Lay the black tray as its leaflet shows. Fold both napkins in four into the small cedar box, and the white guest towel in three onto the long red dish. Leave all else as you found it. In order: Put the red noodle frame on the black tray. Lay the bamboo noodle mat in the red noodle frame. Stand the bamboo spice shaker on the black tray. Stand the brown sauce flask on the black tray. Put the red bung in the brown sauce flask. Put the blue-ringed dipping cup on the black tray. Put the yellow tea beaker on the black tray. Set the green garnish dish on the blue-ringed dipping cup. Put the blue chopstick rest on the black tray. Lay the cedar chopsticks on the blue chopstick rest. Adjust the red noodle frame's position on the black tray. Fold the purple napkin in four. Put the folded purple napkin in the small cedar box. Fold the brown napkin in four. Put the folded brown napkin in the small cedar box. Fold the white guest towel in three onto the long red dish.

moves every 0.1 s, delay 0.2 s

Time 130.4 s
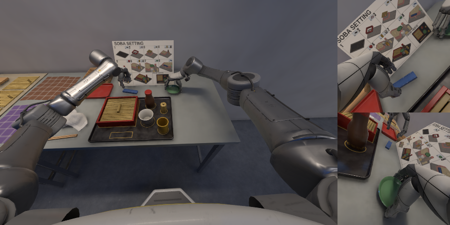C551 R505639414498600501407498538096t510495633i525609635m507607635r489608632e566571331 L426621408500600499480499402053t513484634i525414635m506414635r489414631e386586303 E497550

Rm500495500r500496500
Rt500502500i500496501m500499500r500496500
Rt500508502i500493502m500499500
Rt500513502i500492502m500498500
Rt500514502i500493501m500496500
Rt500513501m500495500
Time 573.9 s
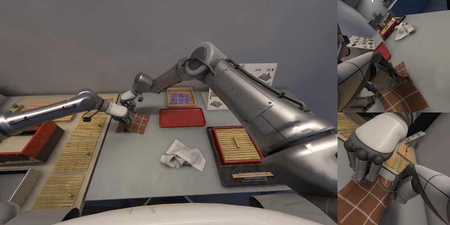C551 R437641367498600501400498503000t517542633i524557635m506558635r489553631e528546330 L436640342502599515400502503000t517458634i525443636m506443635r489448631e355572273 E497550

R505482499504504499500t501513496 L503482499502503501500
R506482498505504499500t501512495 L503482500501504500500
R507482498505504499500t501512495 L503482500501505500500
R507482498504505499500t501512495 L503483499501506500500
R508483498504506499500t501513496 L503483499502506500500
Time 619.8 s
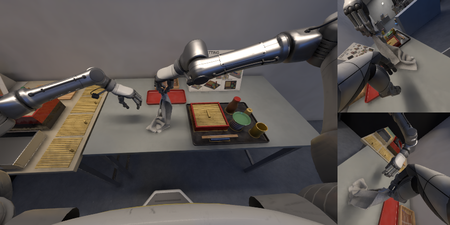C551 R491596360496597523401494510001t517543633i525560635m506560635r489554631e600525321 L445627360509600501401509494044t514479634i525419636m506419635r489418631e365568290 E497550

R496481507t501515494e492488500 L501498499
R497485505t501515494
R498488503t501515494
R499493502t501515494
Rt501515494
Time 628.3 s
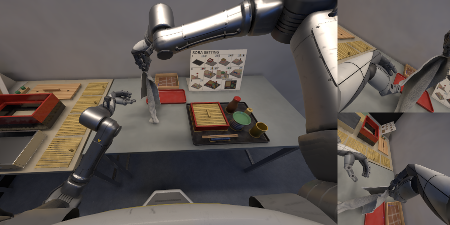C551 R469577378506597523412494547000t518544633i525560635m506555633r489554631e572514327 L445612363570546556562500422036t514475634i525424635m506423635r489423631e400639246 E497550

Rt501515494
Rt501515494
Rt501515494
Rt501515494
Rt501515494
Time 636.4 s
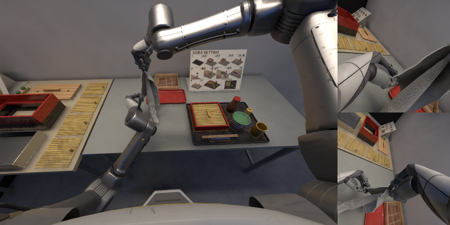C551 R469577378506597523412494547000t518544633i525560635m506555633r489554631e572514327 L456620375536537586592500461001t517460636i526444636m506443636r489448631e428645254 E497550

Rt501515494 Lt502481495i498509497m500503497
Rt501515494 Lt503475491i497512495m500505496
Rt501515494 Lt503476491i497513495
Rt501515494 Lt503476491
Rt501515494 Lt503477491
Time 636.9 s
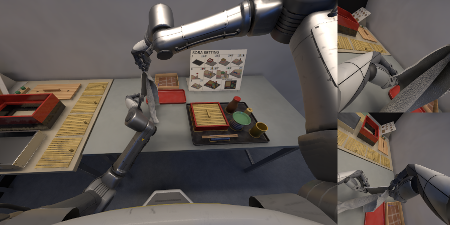C551 R469577378506597523412494547000t518544633i525560635m506555633r489554631e572514327 L456620375536537586592500461000t517459635i526444636m507443636r489449631e428645254 E497550

Rt501515494 Lt503477492
Rt501515494 Lt503477492
Rt501515494 Lt503477492
R502499498t501515494 L500498499500500501500t503477491
R504499499t501515494 L500497499500501503500t503477491e488497507
R506498499t501515494 L499495499499503505500t503477491e482495509
R508498499499499500500t501515494 L498493499498505507500t503477491e483494510
R510498499t501515494 L499490500498506510500t503477491e483493511
R512498500t501515494 L499489500498507511500t503477491e482492513
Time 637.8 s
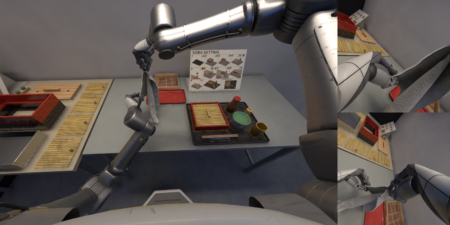C551 R471576378506597523412494547000t518544633i525560635m506555633r489554631e573514327 L456618375536540584591505458000t517458635i526444636m507442636r489449631e424644256 E497550

R513497500t501515494 L499488500497507512500t503477491e481491513
R513497499500499500500t501515494 L500487500497507512500t503477491e481490515
R513497500t501515494 L500486500498508512500t503477491
R513498500500499500500t501515494 L500486500498508512500t503477491
R513498500t501515494 L501485500497507512500t503477491
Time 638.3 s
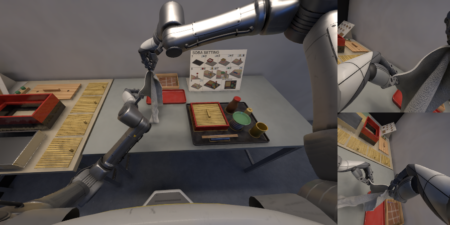C551 R477576379505597523411494545000t518544633i525560635m506555633r489554631e579513325 L455613375537552577582521446000t517458635i526444636m507443636r489449631e414640262 E497550

R513498500t501515494 L501485500497507512500t503477491
R513497499500499500500t501515494 L502485500498507512500t503477491
R513497500t501515494 L502485500498507512500t503477491
R513498500t501515494 L503484500497508512500t503477491e483481520
R513498500500499500500t501515494 L503484500497508512500t503477491e483480520
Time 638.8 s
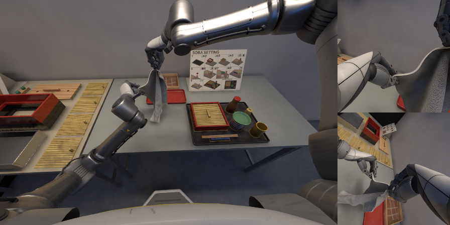C551 R484575379504597523410494544000t518544633i525560635m506555633r489554631e585513323 L456606375534564569567536435000t517458635i526444636m507443636r489449631e405633270 E497550

R513498500t501515494 L503484500498507512500t503477491e487481520
R513498499t501515494 L504484500498507512500t503477491e489481519
R513497499t501515494 L505483500497507512500t503477491e490479520
R513497500500499499500t501515494 L505482500497507512500t503477491
R513498500t501515494 L505483501497507512500t503477491
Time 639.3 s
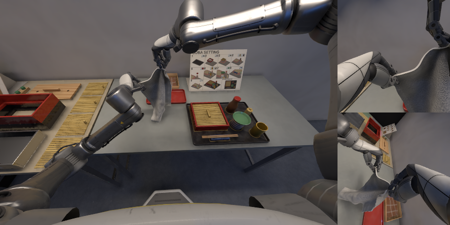C551 R491574380504597523410494543000t518544633i525560635m506555633r489554631e591513321 L457598376527574562548546425000t517458635i526444636m507443636r489449631e397623280 E497550

R513498500500499500500t501515494 L506483501498508512500t503477491
R513498500t501515494 L506482500498508512500t503477491
R513497499500499500500t501515494 L506482500497507512500t503477491
R513497499t501515494 L507482500497507512500t503477491
R513498500t501515494e506498496 L508482500497507512500t503477491
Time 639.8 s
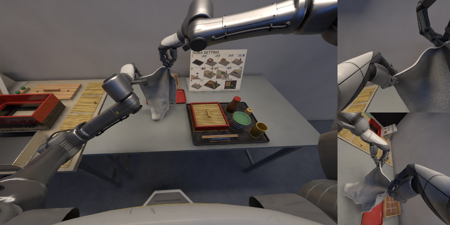C551 R498573381504597523409494542000t518544633i525560635m506555633r489554631e596513318 L460590376516582555525550417000t517458635i526444636m507443636r489449631e393612290 E497550

R513498500500499500500t501515494 L508481500498507512500t503477491
R512497500t501515494 L508481500498508512500t503477491e498472519
R512497500t501515494 L509481500497508512500t503477491e499471519
R512497499t501515494 L509480501497507512500t503477491e499467519
R512498499500499500500t501515494 L509481501498507511500t503477491e499467516
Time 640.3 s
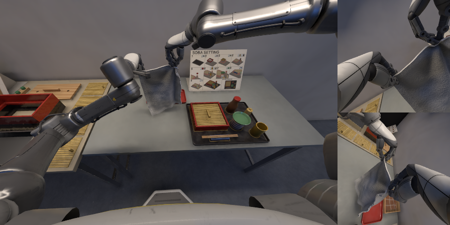C551 R505572381504597523409494540000t518544633i525560635m506555633r489554631e601512315 L463581377504587550502550413000t517458635i526444636m507443636r489449631e392598301 E497550

R511498500t501515494 L509484500498506509500t503477491e501473513
R508498500t501515494 L507487499498505507500t503477491e503482510
R506498499t501515494 L505490499499503505500t503477491e505488508
Rt501515494 L502493500499502503500t503477491
Rt501515494 Lt503477491
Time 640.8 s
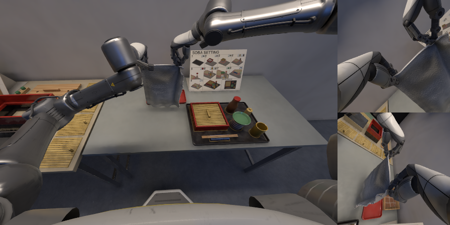C551 R510572382503597523408494539000t518544633i525560635m506555633r489554631e605512312 L467573378493588546484545412000t517458635i526444636m507443636r489449631e392583309 E497550

R500499499t501515494 Lt503477491
Rt501515494 Lt503477491
Rt501515494 L500499498t503477491
Rt501515494 Lt503477491
Rt501515494 Lt503477491
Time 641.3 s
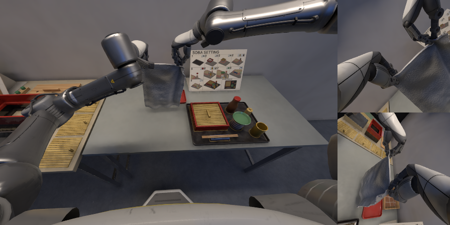C551 R511572382503597523408494539000t518544633i525560635m506555633r489554631e606512312 L468572378492589545482544412000t517458635i526444636m507443636r489449631e393581310 E497550

Rt501515494 Lt503477491
Rt501515494 Lt503477491
Rt501515494 Lt503477491
Rt501515494 Lt503477491
Rt501515494 Lt503477491
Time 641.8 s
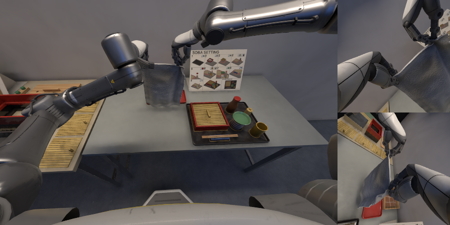C551 R511572382503597523408494539000t518544633i525560635m506555633r489554631e606512312 L468572378492589545482544412000t517458635i526444636m507443636r489449631e393581310 E497550

Rt501515494 Lt503477491
Rt501515494 Lt503477491
Rt501515494 Lt503477491
Rt501515494 Lt503477491
Rt501515494 Lt503477491
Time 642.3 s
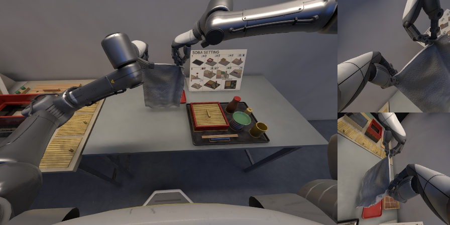C551 R511572382503597523408494539000t518544633i525560635m506555633r489554631e606512312 L468572378492589545482544412000t517458635i526444636m507443636r489449631e393581310 E497550

Rt501515494 Lt503477491
Rt501515494 Lt503477491
Rt501515494 Lt503477491
Rt501515494 Lt503477491
Rt501515494 Lt503477491
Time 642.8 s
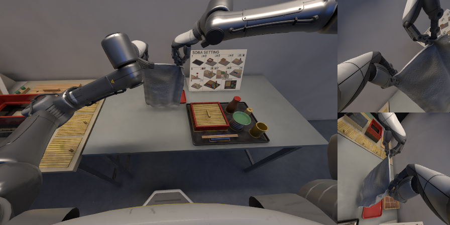C551 R511572382503597523408494539000t518544633i525560635m506555633r489554631e606512312 L468572378492589545482544412000t517458635i526444636m507443636r489449631e393581310 E497550

Rt501515494 Lt503477491
Rt501515494 Lt503477491
Rt501515494 Lt503477491
Rt501515494 Lt503477491
Rt501515494 Lt503477491
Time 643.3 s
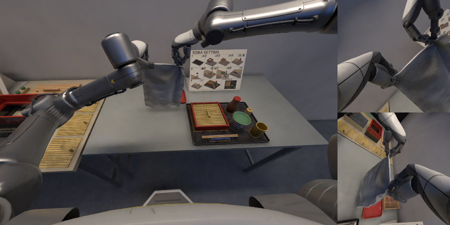C551 R511572382503597523408494539000t518544633i525560635m506555633r489554631e606512312 L468572378492589545482544412000t517458635i526444636m507443636r489449631e393581310 E497550

Rt501515494 Lt503477491
Rt501515494 Lt503477491
Rt501515494 Lt503477491
Rt501515494 Lt503477491
Rt501515494 Lt503477491
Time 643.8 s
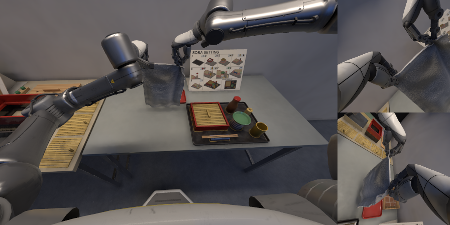C551 R511572382503597523408494539000t518544633i525560635m506555633r489554631e606512312 L468572378492589545482544412000t517458635i526444636m507443636r489449631e393581310 E497550

Rt501515494 Lt503477491
Rt501515494 Lt503477491
Rt501515494 Lt503477491
R500499499t501515494 L500499500t503477491
R500499501t501515494 L500499501t503477491
R499499504t501515494 L500499504500499499500t503477491
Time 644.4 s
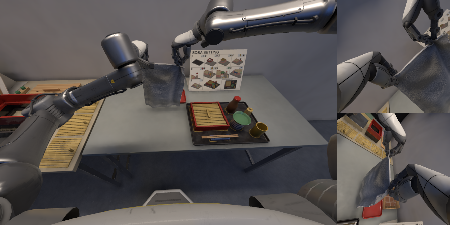C551 R511572382503597523408494539000t518544633i525560635m506555633r489554631e606512312 L468572378492589545482544412000t517458635i526444636m507443636r489449631e393581310 E497550

R499499506t501515494 L499499507499499498500t503477491
R499499508t501515494 L499499509t503477491
R500498511t501515494 L499499511499500499500t503477491
R500498513501500500500t501515494 L499499514499500499500t503477491
R499498516t501515494 L500499516499500499500t503477491
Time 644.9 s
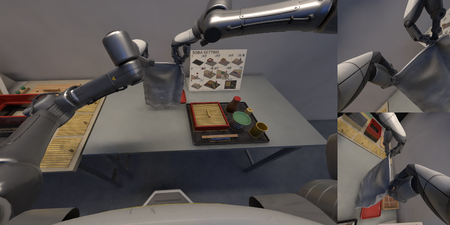C551 R511571385503597523408494539000t518544633i525560635m506555633r489554631e604512313 L468572381493589544484543411000t517458635i526444636m507443636r489449631e394581311 E497550

R499498517t501515494 L500499517499499499500t503477491
R499499518501500500500t501515494e487503509 L499499519498499499500t503477491
R500499519t501515494 L499499520498500499500t503477491
R499497520t501515494 L499499520499500499500t503477491
R499497521501500500500t501515494 L499499521499500499500t503477491
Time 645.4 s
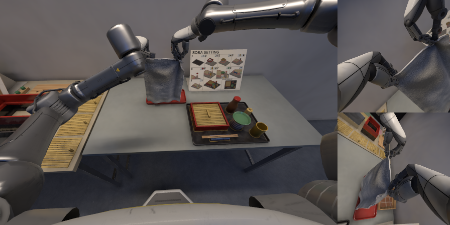C551 R510571394503597524408493539000t518544633i525560635m506555633r489554631e599514317 L468572391494591541485540409000t517458635i526444636m507443636r489449631e397579313 E497550

R499498521t501515494 L499499521499500499500t503477491
R499498521t501515494 L499499521498500500500t503477491e508492506
R499498520t501515494 L499499521t503477491e508489507
R499497519502500500500t501515494 L499499520499500500500t503477491
R499498519t501515494 L499499519499500500500t503477491
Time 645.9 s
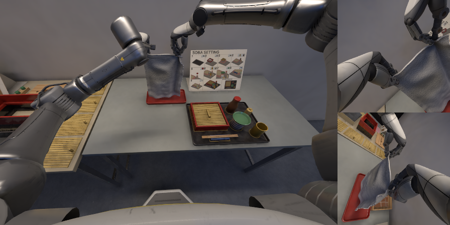C551 R510571407503597524408493539000t518544633i525560635m506555633r489554631e592518322 L467572403495593537486536408000t517458635i526444636m507443636r489449631e401575316 E497550

R500498518t501515494 L500499518499500500500t503477491
R500498517t501515494 L500499518499500500500t503477491
R500498515t501515494e481507508 L499498516499500501500t503477491
R499497513t501515494e481505507 L499499513t503477491
R499497510t501515494 L500499510500500500500t503477491
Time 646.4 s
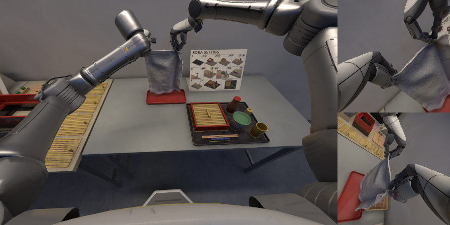C551 R510570418503597525408493539000t518544633i525560635m506555633r489554631e585522326 L467573414495594534486533407000t517458635i526444636m507443636r489449631e406571319 E497550

R499499508t501515494 L500499508t503477491
R500499506502500500500t501515494 L499499506500500500500t503477491
R500499503t501515494 L499499504t503477491
R500498500t501515494 L500498501500500500500t503477491
Rt501515494 Lt503477491
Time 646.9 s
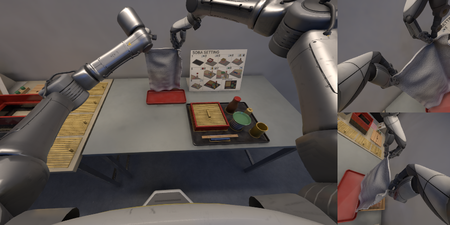C551 R509570424503596526408492538000t518544633i525560635m506555633r489554631e578524328 L467573420494594533486531406000t517458635i526444636m507443636r489449631e409568321 E497550

Rt501515494 Lt503477491
Rt501515494 Lt503477491
Rt501515494 Lt503477491
Rt501515494 Lt503477491
Rt501515494 Lt503477491
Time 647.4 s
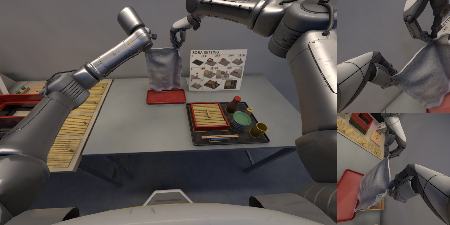C551 R509570425503596527408492538000t518544633i525560635m506555633r489554631e578524328 L467573421494594532486531406000t517458635i526444636m507443636r489449631e410568321 E497550

Rt501515494 Lt503477491
Rt501515494 Lt503477491
Rt501515494 Lt503477491
Rt501515494 Lt503477491
Rt501515494 Lt503477491
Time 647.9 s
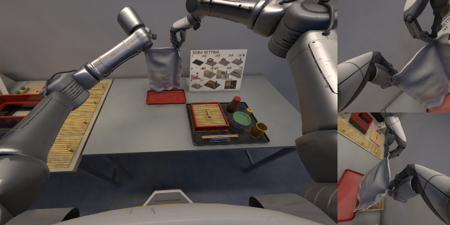C551 R509570425503596527408492538000t518544633i525560635m506555633r489554631e578524328 L467573421494594532486531406000t517458635i526444636m507443636r489449631e410568321 E497550

Rt501515494 Lt503477491
R500500498t501515494 L500500498t503477491
R500501498t501515494 L500501498t503477491
R501503498t501515494 L501504498t503477491
R501505498500501499500t501515494 L501506498t503477491
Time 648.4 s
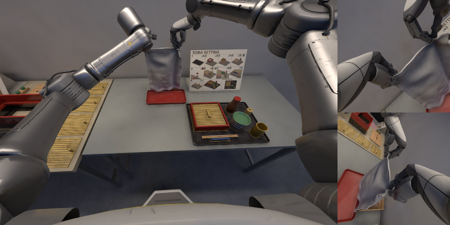C551 R509570425503596527408492538000t518544633i525560635m506555633r489554631e578524328 L467573421494594532486531406000t517458635i526444636m507443636r489449631e410568321 E497550

R501507497t501515494 L501507498t503477491
R501509496t501515494 L501508498t503477491
R502509497500500500500t501515494 L501509497t503477491
R502509497t501515494 L502509496t503477491
R501508496t501515494 L501508497t503477491
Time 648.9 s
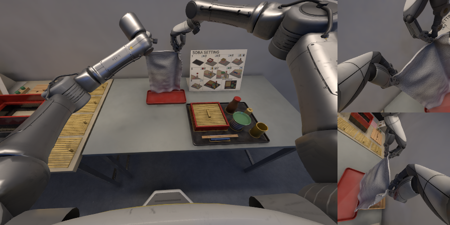C551 R510574424504596527408493539000t518544633i525560635m506555633r489554631e579525328 L467577421494594532486531406000t517458635i526444636m507443636r489449631e410571320 E497550

R500507496t501515494 L500507497t503477491
R500505495t501515494 L500506495499500500500t503477491
R500504494t501515494 L500505494t503477491
R500503491t501515494 L500503492t503477491
R501503489t501515494e502498500 L500502490t503477491
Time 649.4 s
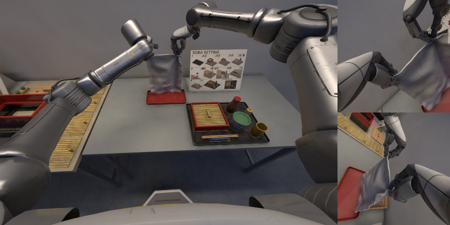C551 R511578423504596527408493539000t518544633i525560635m506555633r489554631e581527328 L468582419494595532486531406000t517458635i526444636m507443636r489449631e409574319 E497550

R501503487t501515494 L500502487t503477491
R500502486t501515494 L500503486t503477491
R501502485t501515494 L500503485t503477491
R500502484t501515494 L501502485t503477491
R501503483t501515494 L501503484t503477491e495504497
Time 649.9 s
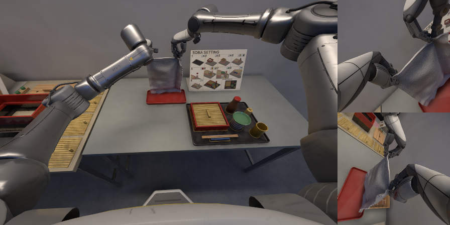C551 R511581418504596527408492539000t518544633i525560635m506555633r489554631e586525326 L468584414494595532486531406000t517458635i526444636m507443636r489449631e407577318 E497550

R501503484499500500500t501515494 L501503485t503477491e494502497
R501503485t501515494 L500503486t503477491e496504497
R500505486t501515494 L500504486t503477491
R500505487t501515494 L500505487t503477491
R500505488t501515494 L500506488t503477491
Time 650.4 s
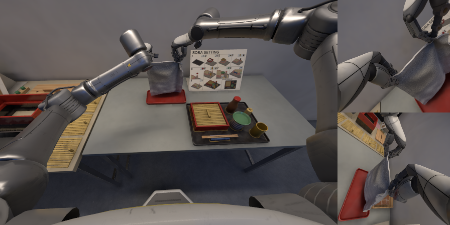C551 R511583410504596526408493539000t518544633i525560635m506555633r489554631e592523324 L469586406494595532486531406000t517458635i526444636m507443636r489449631e403580315 E497550

R500507488t501515494 L500506489t503477491
R501508488t501515494 L501507488499500500500t503477491
R501508488t501515494e503499498 L501508489t503477491
R501508488t501515494e502500499 L500508489498500500500t503477491
R500509489t501515494 L500509489t503477491
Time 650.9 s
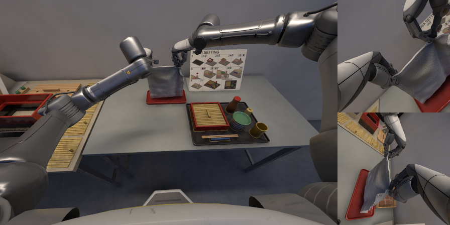C551 R512587404504596526408493539000t518544633i525560635m506555633r489554631e596523322 L469590400494595531486530406000t517458635i526444636m507443636r489449631e401584313 E497550

R500510489t501515494 L500510490t503477491
R500510491t501515494 L501509492499500501500t503477491
R500509493t501515494 L500509494498500501500t503477491
R500509494t501515494 L500510495t503477491
R500510495t501515494 L500510495499500500500t503477491
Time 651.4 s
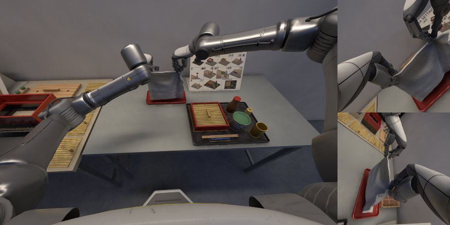C551 R512592399504596526408493539000t518544633i525560635m506555633r489554631e598524321 L469595396494595529486528405000t517458635i526444636m507443636r489449631e400587311 E497550

R500511495t501515494 L500510496499500500500t503477491
R500512495t501515494 L500511496499500500500t503477491
R500512496t501515494 L500512497499500500500t503477491
R499512497t501515494 L500512497499500500500t503477491
R499511497t501515494 L500511497499500500500t503477491
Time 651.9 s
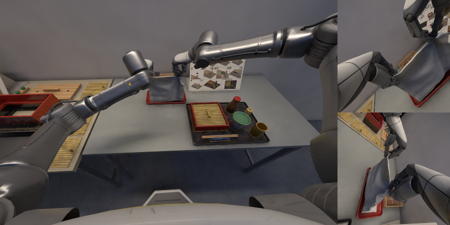C551 R512599397504596526408493539000t518544633i525560635m506555633r489554631e599527321 L469602394494596527486526404000t517458635i526444636m507443636r489449631e400591309 E497550

R500510497t501515494 L500510497t503477491e499501499
R500507497t501515494 L499507498t503477491e499500499
R500505498t501515494 L499504498t503477491
Rt501515494 L500502498499500500500t503477491
Rt501515494 Lt503477491
